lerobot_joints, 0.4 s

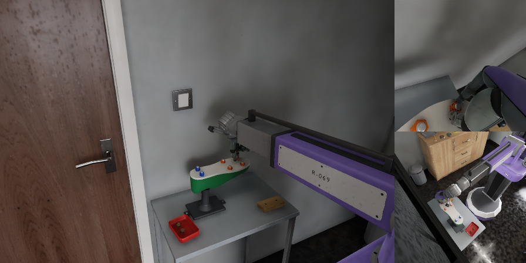R joints -1 86 149 -34 -70 69, 747 -70 205, 0 1 -100, 49 -87 -1, 0, tips 14 35 122, 16 62 122, 7 32 72, -8 29 66, -17 31 57. Torso joints 694. Base. Camera -53 488 755, 83 -39 -41, -43 -90 -2
{"j1.pos": -1.4, "j2.pos": 85.7, "j3.pos": 149.5, "j4.pos": -33.6, "j5.pos": -69.8, "j6.pos": 69.4, "grip.pos": 0, "thumb_x.pos": 14.1, "thumb_y.pos": 34.5, "thumb_z.pos": 122.0, "index_x.pos": 15.7, "index_y.pos": 62.1, "index_z.pos": 122.1, "middle_x.pos": 6.9, "middle_y.pos": 32.0, "middle_z.pos": 72.5, "ring_x.pos": -7.9, "ring_y.pos": 28.7, "ring_z.pos": 65.6, "little_x.pos": -17.0, "little_y.pos": 30.7, "little_z.pos": 57.2, "t1.pos": 694.3, "forward.pos": 0.0, "left.pos": 0.0, "turn_left.pos": 0.0}

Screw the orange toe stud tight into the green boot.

{"j1.pos": -3.3, "j2.pos": 86.4, "j3.pos": 231.6, "j4.pos": -35.1, "j5.pos": -97.3, "j6.pos": 106.2, "grip.pos": 0, "thumb_x.pos": 16.1, "thumb_y.pos": 40.4, "thumb_z.pos": 120.1, "index_x.pos": 16.7, "index_y.pos": 56.0, "index_z.pos": 121.1, "middle_x.pos": 6.9, "middle_y.pos": 32.1, "middle_z.pos": 70.6, "ring_x.pos": -7.8, "ring_y.pos": 28.7, "ring_z.pos": 63.9, "little_x.pos": -16.6, "little_y.pos": 31.0, "little_z.pos": 57.6, "t1.pos": 694.4, "forward.pos": 0.2, "left.pos": 0.0, "turn_left.pos": 0.0}
